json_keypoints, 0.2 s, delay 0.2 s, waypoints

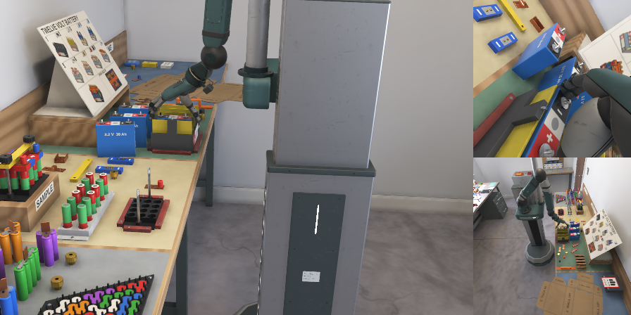R 171 406 918, 21 1 -98, 1 100 1, 96, tips 15 -23 117, 21 118 117, 4 116 120. Base. Camera -1392 201 1431, 93 1 -37, 2 -100 4
{"arm": {"points": [145.6, 404.9, 1035.2, 170.2, 347.9, 917.3, 171.0, 463.9, 918.5], "thumb": [15.3, -23.2, 116.8], "index": [21.3, 118.0, 116.9], "middle": [4.3, 116.2, 119.7]}, "base": [0.0, 0.0, 0.000]}

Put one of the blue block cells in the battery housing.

{"arm": {"points": [193.2, 433.4, 1086.7, 199.6, 379.8, 964.8, 220.1, 493.9, 971.0], "thumb": [15.3, -7.2, 124.0], "index": [21.4, 118.3, 116.1], "middle": [4.3, 113.7, 121.0]}}
